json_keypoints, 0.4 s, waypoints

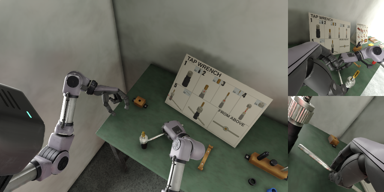R 565 -208 33, 24 25 -94, 65 68 34, 5, tips 16 35 124, 21 55 125, 5 54 125, -12 43 56, -28 40 51. L 526 -1 222, -53 -62 -58, -76 65 0, 44, tips 15 -17 124, 23 -76 125, 5 -76 125, -11 -40 66, -27 -38 59. Base. Camera 149 -241 1011, 51 17 -84, 30 -95 -2
{"right": {"points": [536.0, -237.1, 145.9, 556.6, -215.8, 28.9, 572.5, -199.2, 37.3], "thumb": [15.5, 34.8, 124.2], "index": [21.1, 54.8, 125.2], "middle": [5.0, 53.9, 125.5], "ring": [-11.7, 42.6, 56.0], "little": [-27.7, 39.8, 50.9]}, "left": {"points": [589.8, 73.1, 292.3, 501.9, 20.1, 222.3, 550.6, -21.7, 222.3], "thumb": [15.1, -17.2, 124.1], "index": [23.2, -76.5, 125.2], "middle": [5.0, -76.4, 125.3], "ring": [-11.3, -40.1, 65.7], "little": [-27.1, -37.7, 59.2]}, "base": [0.0, 0.0, 0.000]}

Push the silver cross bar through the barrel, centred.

{"right": {"points": [512.3, -241.9, 144.4, 539.4, -224.9, 28.3, 553.8, -212.9, 35.1], "thumb": [17.1, 50.2, 118.8], "index": [20.1, 47.6, 122.1], "middle": [5.0, 46.8, 122.2], "ring": [-11.6, 42.6, 55.9], "little": [-27.2, 39.0, 51.4]}, "left": {"points": [590.0, 73.1, 292.4, 502.1, 20.1, 222.5, 550.8, -21.8, 222.4], "thumb": [15.2, -17.0, 124.2], "index": [23.3, -77.2, 125.2], "middle": [5.0, -76.3, 125.3], "ring": [-11.4, -40.1, 66.0], "little": [-27.1, -37.7, 59.4]}, "base": [0.0, 0.1, 0.000]}
